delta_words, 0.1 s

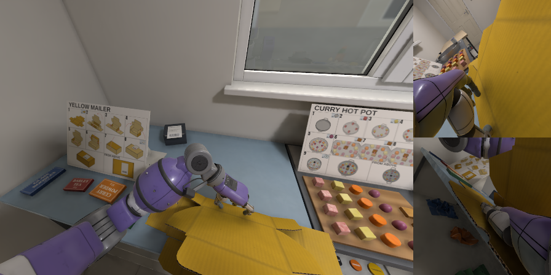R 40 554 97, -19 91 36, -45 -41 79, 30, tips 55 104 74, 27 143 97, 4 154 102, -17 145 98. L 83 449 212, 6 100 -1, -96 6 28, 40, tips 13 -9 117, 15 -85 118, 6 -43 75, -10 -40 66. Base. Camera 1282, 0 60 80, 100 0 0

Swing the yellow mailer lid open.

R right 1 down 17 near 5 tipnear 5 ccw 1 tipright 2 close 15t500500500i499492507m502483516r501493508 L left 11 up 32 away 4 tipnear 3 ccw 1 tipright 9 open 2t506502500i500500499m500500500r500500500 B500500500
